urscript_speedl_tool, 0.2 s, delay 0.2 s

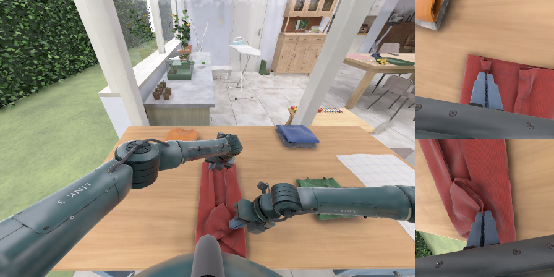R 85 530 209, -50 87 6, 86 50 -5, 2. L 19 534 458, -30 90 33, 94 33 -6, 2. Base. Head 0 39. Camera 1384, 0 63 78, 100 0 0

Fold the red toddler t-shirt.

speedl(in_tool([0.003, 0.017, -0.026, 0.02, 0.00, 0.00]), a=5) # right
rq_move(203) # right
speedl(in_tool([0.003, 0.012, -0.017, -0.02, 0.01, 0.02]), a=5) # left
rq_move(204) # left
set_base([0.000, 0.000, 0.00])
set_head([0.00, 0.00])
